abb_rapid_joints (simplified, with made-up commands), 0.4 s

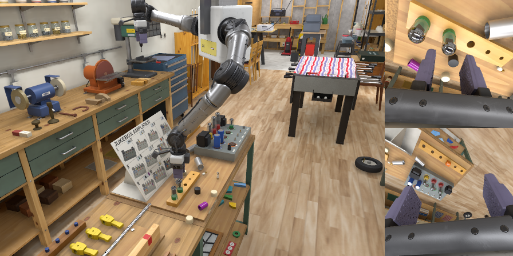R joints 106 45 -87 121 -73 97 -103, 415 -170 627, 0 0 -100, 0 -100 0, 94. L joints 61 57 -113 81 77 -41 2, 427 446 132, 0 0 -100, -50 -86 0, 38. Torso joints 660. Base. Camera 735 1448 808, -32 -86 -41, -93 36 -2
T_ROB_R: MoveAbsJ [105.7,45.2,-86.7,121.1,-72.9,96.5,-102.8], v10, fine, tool0;
T_ROB_R: g_MoveTo 94.0;
T_ROB_L: MoveAbsJ [60.7,57.2,-112.6,80.6,77.0,-41.4,2.5], v10, fine, tool0;
T_ROB_L: g_MoveTo 38.4;
Set_torso [659.8];
Set_base [0.0,0.0,0.0];

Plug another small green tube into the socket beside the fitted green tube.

T_ROB_L: MoveAbsJ [57.3,54.1,-112.0,75.4,78.3,-38.9,0.6], v80, fine, tool0;
Set_base [-0.1,-0.1,0.0];
